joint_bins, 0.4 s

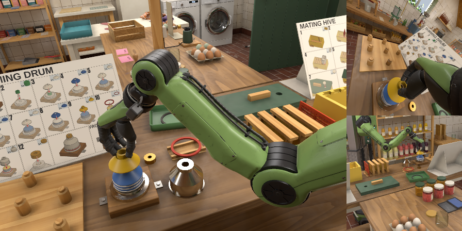R joints 40 0 92 -96 0, 646 -150 1003, 0 0 -100, 100 1 0, 21, tips 15 28 125, 21 64 125, 4 64 126, -12 58 122. Torso joints 725. Base. Camera 333 196 1362, 38 -76 -52, -91 -41 -7

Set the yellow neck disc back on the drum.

125 128 126 133 128 15 128 128 128 128 128 128 128 128 128 128 128 128 128 128 128 128
